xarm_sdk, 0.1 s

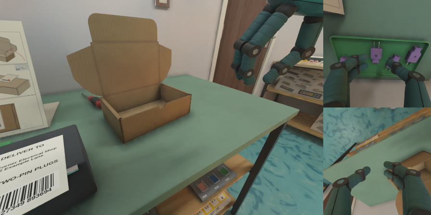R 398 -207 166, 20 8 -98, -1 100 8, 30, tips 0 -24 145, 12 23 146, -12 23 147. L 263 711 56, -8 12 -99, -91 -41 3, 42, tips 0 30 145, 12 -29 146, -12 -29 146. Base. Head -7 28. Camera 194 -11 220, 88 -10 -47, -12 -99 0
right.set_servo_cartesian([397.5, -206.5, 166.3, 175.6, 11.8, 179.6])
right.set_gripper_position(200)
right.move_thumb(0.0, -24.0, 145.1)
right.move_index(11.5, 22.7, 146.1)
right.move_middle(-11.5, 22.9, 146.8)
left.set_servo_cartesian([262.6, 711.5, 56.3, 178.4, 8.2, -66.0])
left.set_gripper_position(284)
left.move_thumb(0.0, 30.3, 145.4)
left.move_index(11.5, -28.8, 146.3)
left.move_middle(-11.5, -28.9, 146.2)
base.move(0.0, 0.0, 0.0)
head.move(-6.8, 28.0)

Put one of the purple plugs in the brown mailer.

right.set_servo_cartesian([397.3, -206.6, 166.4, 175.6, 11.8, 179.6])
right.set_gripper_position(201)
right.move_thumb(0.0, -24.6, 145.2)
right.move_index(11.5, 22.3, 146.0)
right.move_middle(-11.5, 23.2, 146.1)
left.set_servo_cartesian([264.5, 713.2, 38.4, 178.5, 8.2, -65.7])
left.move_thumb(0.0, 30.2, 145.4)
left.move_index(11.5, -28.9, 146.2)
left.move_middle(-11.5, -29.0, 146.1)
base.move(0.0, -0.1, 0.0)
